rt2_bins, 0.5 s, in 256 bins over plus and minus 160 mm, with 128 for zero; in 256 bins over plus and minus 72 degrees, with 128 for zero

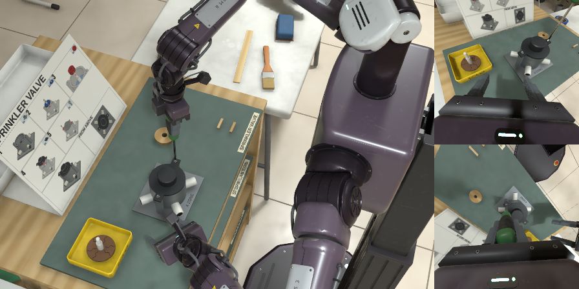R 496 -5 257, 2 4 -100, -76 65 1, 29. L 424 218 130, 63 -43 -65, -57 -82 0, 76. Base. Camera 91 801 1434, 19 -55 -81, -94 -35 1

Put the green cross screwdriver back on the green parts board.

0 104 93 143 141 110 187 254 125 107 140 126 126 118 126 128 128 128
